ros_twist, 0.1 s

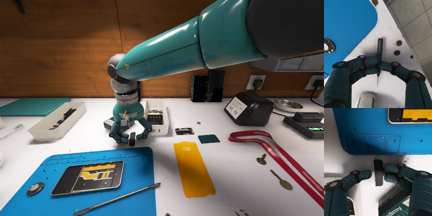R 509 96 755, 0 2 -100, -15 99 2, 23, tips 0 -21 129, 12 20 131, -12 19 130. L 298 374 756, 2 -1 -100, -76 65 -2, 2, tips 0 12 130, 12 -8 131, -12 -8 131. Base. Head -1 29. Camera 199 -1 1047, 88 -1 -48, -1 -100 0

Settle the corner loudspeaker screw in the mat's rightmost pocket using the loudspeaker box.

right_twist: {linear: {x: 0.001, y: 0.000, z: -0.012}, angular: {x: 0.00, y: 0.00, z: 0.00}}
right_gripper: {position: 0.023}
right_thumb: {thumb_x: 0.000, thumb_y: 0.000, thumb_z: 0.000}
right_index: {index_x: 0.000, index_y: 0.000, index_z: 0.000}
right_middle: {middle_x: 0.000, middle_y: 0.000, middle_z: 0.000}
left_twist: {linear: {x: 0.000, y: 0.000, z: 0.000}, angular: {x: 0.00, y: 0.00, z: 0.00}}
left_gripper: {position: 0.000}
left_thumb: {thumb_x: 0.000, thumb_y: 0.000, thumb_z: 0.000}
left_index: {index_x: 0.000, index_y: 0.000, index_z: 0.000}
left_middle: {middle_x: 0.000, middle_y: 0.000, middle_z: 0.000}
cmd_vel: {linear: {x: 0.000, y: 0.000}, angular: {z: 0.00}}
head: {pan: 0.00, tilt: 0.00}
